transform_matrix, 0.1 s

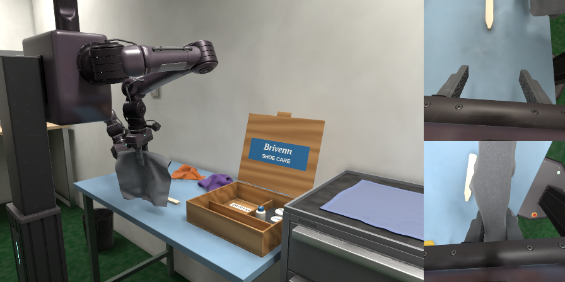R 270 -60 200, 15 1 -99, -91 -39 -14, 26. L 355 172 110, 0 -65 -76, -100 0 0, 79. Base. Camera -363 -1035 523, 71 68 -21, 69 -72 0
right matrix: 0.388 -0.910 0.147 0.270 -0.920 -0.391 0.010 -0.060 0.048 -0.139 -0.989 0.200; gripper: 0.026
left matrix: -0.003 -1.000 -0.001 0.355 -0.758 0.003 -0.652 0.172 0.652 -0.001 -0.758 0.110; gripper: 0.079
base: 0.000 0.000 0.000

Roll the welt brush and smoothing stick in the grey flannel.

right matrix: 0.528 -0.840 0.122 0.266 -0.847 -0.531 0.012 -0.063 0.055 -0.110 -0.992 0.202; gripper: 0.016
left matrix: -0.002 -1.000 -0.003 0.357 -0.767 0.003 -0.642 0.161 0.642 0.001 -0.767 0.110; gripper: 0.077
